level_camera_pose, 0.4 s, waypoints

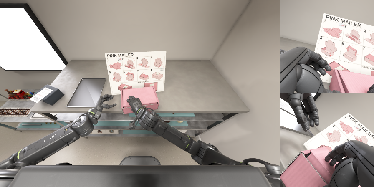R -56 507 299, -22 89 39, -45 -45 77, 53, tips 12 8 105, 18 74 106, 3 73 105, -11 72 102, -24 73 92. L -163 470 315, 71 50 50, 45 22 -87, 40, tips 12 -13 105, 17 -65 105, 3 -66 105, -11 -66 102, -23 -68 92. Base. Head 0 52. Camera 1452, 0 79 62, 100 0 0
R486627325478589539455455577053t500500500i500500500m500500500r500500500l500500500 L459617329571550550545522413040t500500500i500500500m500500500r500500500l500500500 B500500500 E500500

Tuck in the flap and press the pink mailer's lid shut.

R488629323479590538455457578053i500498500m501497500r500499500l501498499 L451618330579552532516533407040t500501500
